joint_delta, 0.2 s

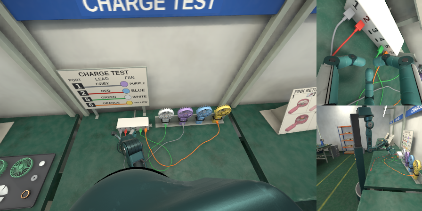R joints 7 -9 126 19 -87 83, 436 -61 55, 48 -41 -77, -24 -91 34, 19, tips 0 -18 137, 15 9 137, -15 9 136. Torso joints 676. Base. Head -28 52. Camera 97 -36 764, 55 -29 -78, -47 -88 0

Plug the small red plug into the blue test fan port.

R564495517510476540501t500500500i500500500m500500500 B500500500 E501500
